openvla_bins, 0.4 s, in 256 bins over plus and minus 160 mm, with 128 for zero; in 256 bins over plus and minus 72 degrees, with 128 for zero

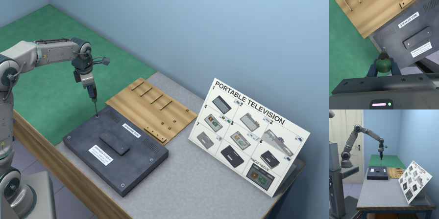R -304 -75 1495, 3 66 75, 33 71 -63, 31. Base. Camera 1286, -1 -66 -75

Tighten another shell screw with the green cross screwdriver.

128 127 129 128 146 148 50 128 128 128
